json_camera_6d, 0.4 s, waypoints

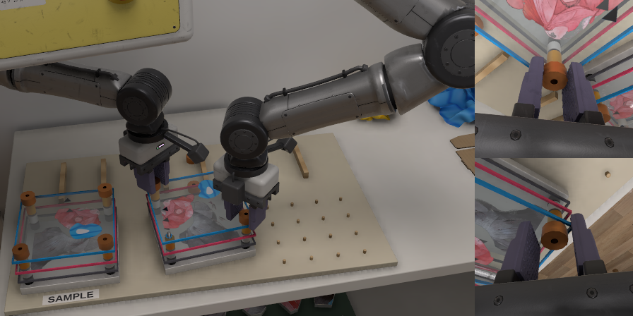R 14 93 1088, 0 80 60, 84 33 -44, 34. L -151 39 1159, 0 80 60, -63 47 -62, 23. Base. Camera 1628, 0 -80 -60
{"right": {"position": [0.014, 0.093, 1.088], "rotation": [0.548, -0.503, 0.668, 0.836, 0.327, -0.440], "gripper": 0.034}, "left": {"position": [-0.151, 0.039, 1.159], "rotation": [0.776, 0.380, -0.504, -0.631, 0.466, -0.620], "gripper": 0.023}, "base": [0.000, 0.000, 0.000]}

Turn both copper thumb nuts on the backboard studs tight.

{"right": {"position": [0.014, 0.092, 1.087], "rotation": [-0.389, -0.549, 0.740, 0.921, -0.232, 0.312], "gripper": 0.034}, "left": {"position": [-0.149, 0.040, 1.158], "rotation": [-0.080, 0.597, -0.798, -0.997, -0.048, 0.064], "gripper": 0.034}, "base": [0.000, 0.000, 0.000]}
